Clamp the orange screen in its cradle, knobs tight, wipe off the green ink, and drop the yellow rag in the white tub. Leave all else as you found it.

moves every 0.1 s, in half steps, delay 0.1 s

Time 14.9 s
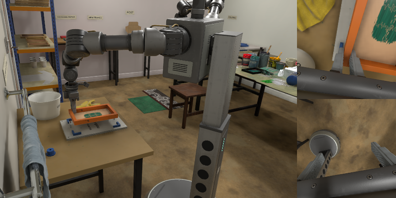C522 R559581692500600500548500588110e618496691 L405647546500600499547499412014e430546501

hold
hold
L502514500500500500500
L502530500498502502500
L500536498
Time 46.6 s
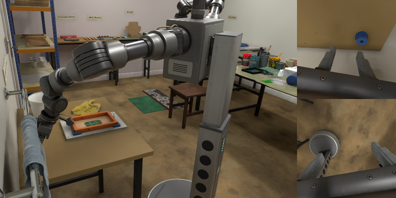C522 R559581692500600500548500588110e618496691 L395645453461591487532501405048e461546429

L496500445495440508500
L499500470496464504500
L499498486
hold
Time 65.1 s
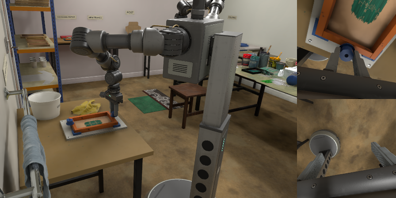C522 R559581692500600500548500588110e618496691 L459652555500600500443500582030e432546515

L500500498500628500500
L500500498500598500500
L500500498500552500500
hold
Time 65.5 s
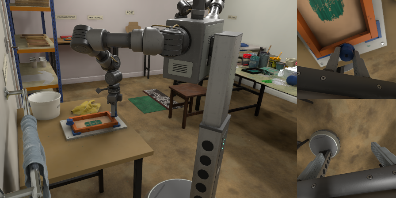C522 R559581692500600500548500588110e618496691 L459652555500600500516500599030e432544516

hold
hold
L500500498500490500512
L500498498500478500500
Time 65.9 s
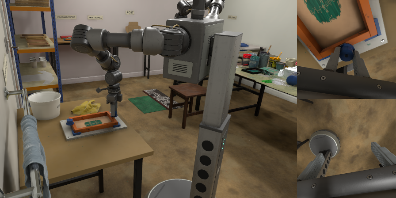C522 R559581692500600500548500588110e618496691 L459652555500600500518500598030e432544516

L500498498500452500500
L500498498500426500500
L500500500500402500500
L500500502500384500500e499512492
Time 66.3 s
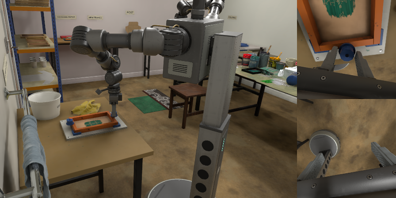C522 R559581692500600500548500588110e618496691 L459652555500600500479500598042e432545515

L500500502500376500500
L500500502500372500500
L500500500500372500500e499514490
L500500498500372500500
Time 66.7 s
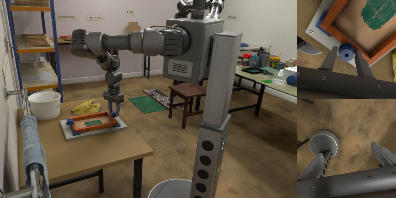C522 R559581692500600500548500588110e618496691 L459652555500600500412500547042e432548513

L500500498500374500500
L500500500500374500500
L500500500498374500500e502512498
L500500500498374500500
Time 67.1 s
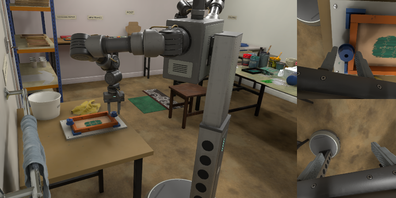C522 R559581692500600500548500588110e618496691 L459652555500600500408500461042e431551511

L500500500500372500500
L500500500500372502500
L500500500500374500500e501510494
L500500500500372500500
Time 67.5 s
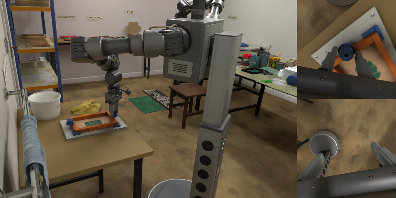C522 R559581692500600500548500588110e618496691 L459652555500600500474500403042e432554509

L500500500500374500500
L500500500498374500500
L500500498498374500500e502514496
L500500498498374500500
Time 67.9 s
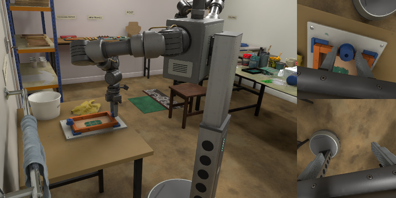C522 R559581692500600500548500588110e618496691 L459652555501600500559500419042e432557507

L500500500500374500500e500498500
L500500500500372500500e499486508
L500500500500372500500
L500500500500374500500
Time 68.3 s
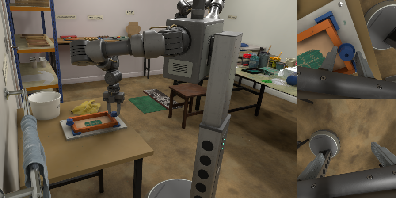C522 R559581692500600500548500588110e618496691 L459652555500600500600500496042e432557508

L500500498498372500500
L500500500498380500500e502510500
L500500500500424500500
hold
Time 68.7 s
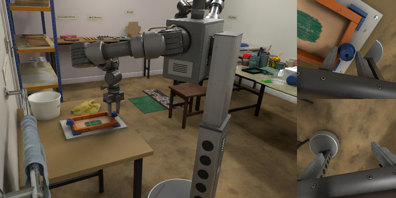C522 R559581692500600500548500588110e618496691 L459652555501600500570500572042e432559507

hold
L500500500500500500500
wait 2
L502500500500510500460
L502500500500522500460
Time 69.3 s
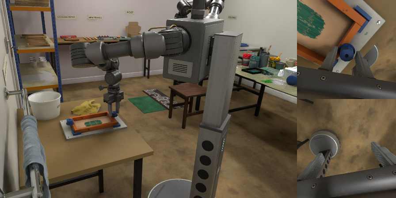C522 R559581692500600500548500588110e618496691 L459652555500600500565500576042e432560506

L500500500500546500460
L500500500500572500461
L500500500500598500500e497486506
L500500500500616500500
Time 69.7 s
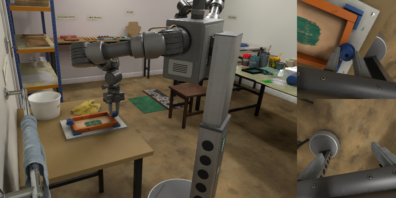C522 R559581692500600500548500588110e618496691 L459652555500600500585500552030e432559507

L500500500500626500500
L500500500500626500500e497486506
L500500500500626498500
L500500500500626498500
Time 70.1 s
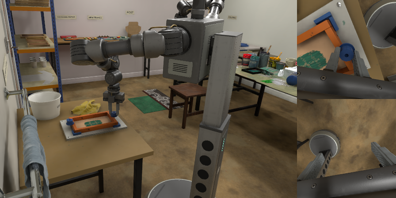C522 R559581692500600500548500588110e618496691 L459652555500600500596500471030e432556508

L502500500500626498500e499484510
L502500500500628498500
L502500500500628498500
L502500500500626498500e499484508
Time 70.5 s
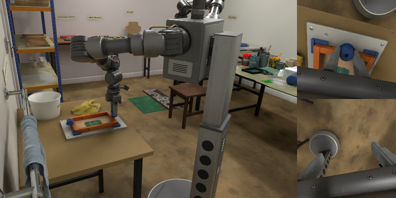C522 R559581692500600500548500588110e618496691 L459652555500600500537500407030e432553510

L502500498500626498500
L502500498500626498500
L502500498500628498500e501484510
L502500498500626498500
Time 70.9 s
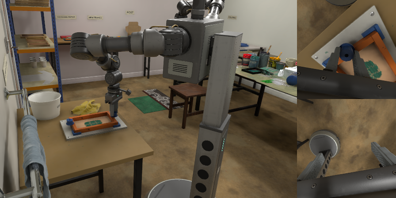C522 R559581692500600500548500588110e618496691 L459652555500600500450500413030e432550512

L502500498500626498500
L500500498498626498500
L500500498498628498500e501480514
L500500498500626500500e500494502
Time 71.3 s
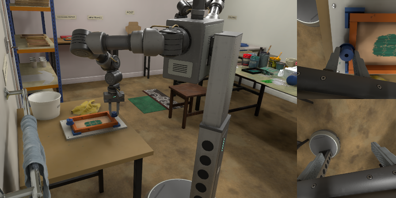C522 R559581692500600500548500587110e618496691 L459653555500600500401500485030e432547514

L500500498500626500500
L500500498500626500500
L500500498500626500500e500504498
L500500498500626500500e499512490
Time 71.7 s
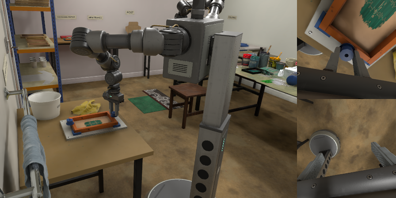C522 R559581692500600500548500588110e618496691 L459653555500600500426500568030e432546515

L500500498500626500500
L500500498500620500500
L500500498500576500500
L500500500500532500500
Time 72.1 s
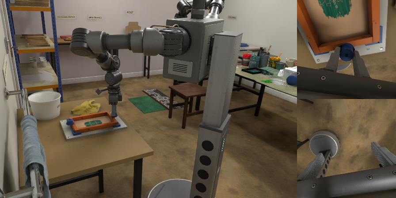C522 R559581692500600500548500588110e618496691 L459653555500600500505500600030e432546514

hold
hold
L500500500500490500512
L500500500500478500500
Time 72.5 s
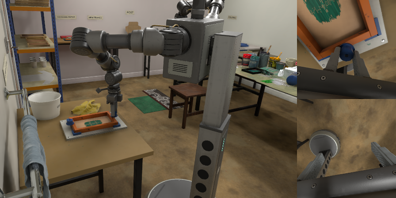C522 R559581692500600500548500588110e618496691 L459653555500600500519500598030e432546515

L500500498500454500500
L500500498500428500500
L500500500500402500500
L500500500500384500500e499510492
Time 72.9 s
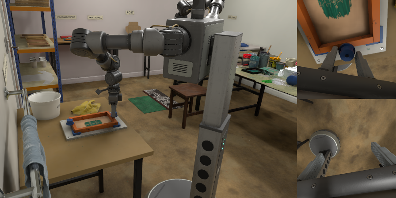C522 R559581692500600500548500588110e618496691 L459653555500600500489500599042e432547513

L500498500500376500500
L500500500498376500500
L500500500498374500500
L500500500500374500500e501510494
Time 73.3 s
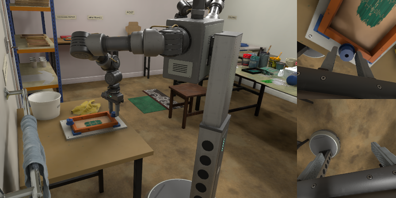C522 R559581692500600500548500588110e618496691 L459652555500600500418500557042e432550512

L500500500500374500500
L500500500500376500500
L500500500500376502500
L500500500500374502500
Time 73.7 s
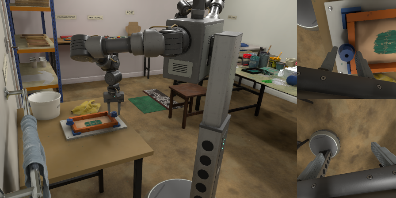C522 R559581692500600500548500588110e618496691 L459653555501600500404501473042e432553510

L500500500500374500500
L500500500500374500500e501510494
L500500500498374500500
L500500500498374500500
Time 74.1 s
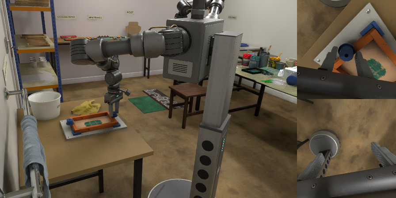C522 R559581692500600500548500588110e618496691 L459652555500600500461500408042e432556508

L500500500500376500500
L500500498500374500500e501508492
L500500498500374500500e499490506
L500500500498376500500
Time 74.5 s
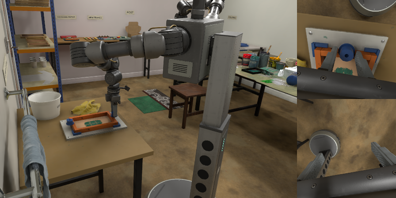C522 R559581692500600500548500588110e618496691 L459653555501600500547500412042e432559507

L500500500500376500500e502502502
L500500500500384500500
L500500500500424500500
hold
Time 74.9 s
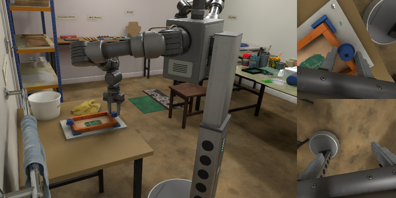C522 R559581692500600500548500588110e618496691 L459653555500600500598500478042e432558507

hold
hold
L500498500500510500460
L500498500500522500460
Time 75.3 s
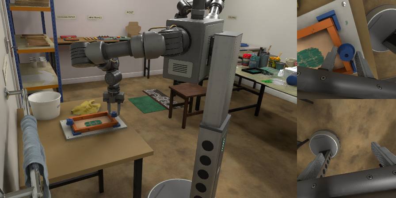C522 R559581692500600500548500588110e618496691 L459653555500600500600500492042e432559507

L500500498500546500460
L500500498500570500469
L500500498500590500500e499488508
L500500498500602500500
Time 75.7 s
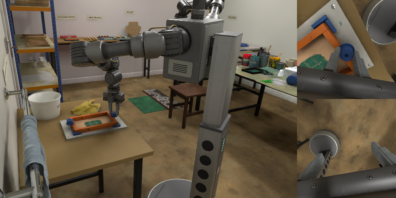C522 R559581692500600500548500588110e618496691 L459652555500600500593500462030e432558507

L500500498500608500500
L500500498500610500500
L500500498500610500500e499484510
L500500498500608500500
